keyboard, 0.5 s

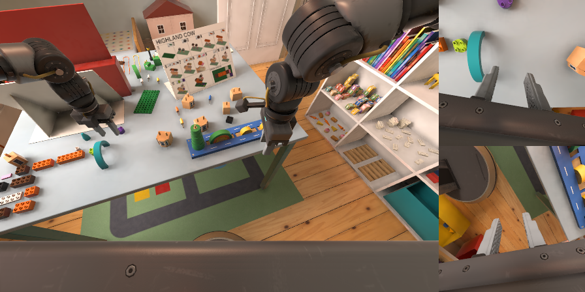R 135 391 277, 0 100 0, 0 0 100, 36. L -428 497 412, 0 100 1, 100 0 9, 43. Base. Head 0 55. Camera 623, 0 82 57, 100 0 0

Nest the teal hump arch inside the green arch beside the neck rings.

L> a64 r2 s25 q11
